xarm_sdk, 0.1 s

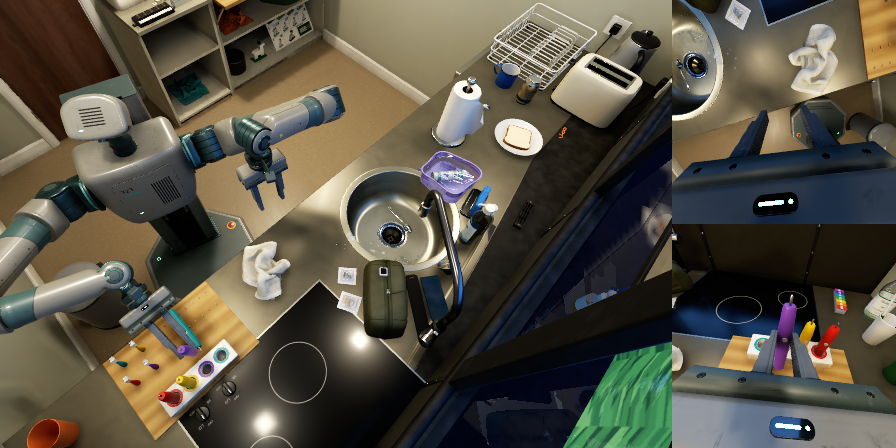R 666 -75 1040, 84 22 -50, 25 -97 0, 25. L 407 310 1118, 9 1 -100, 8 -100 0, 60. Base. Camera 996 142 2065, -39 27 -88, 51 86 4
right.set_servo_cartesian([666.1, -75.3, 1040.2, -179.6, -59.9, 14.4])
right.set_gripper_position(164)
left.set_servo_cartesian([407.5, 309.8, 1118.3, -179.8, -5.1, 4.8])
left.set_gripper_position(397)
base.move(0.0, 0.0, 0.0)

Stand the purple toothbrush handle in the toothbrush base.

right.set_servo_cartesian([707.1, -66.6, 1038.4, -180.5, -69.1, 15.2])
right.set_gripper_position(0)
left.set_servo_cartesian([407.4, 310.2, 1118.1, -179.8, -5.1, 4.9])
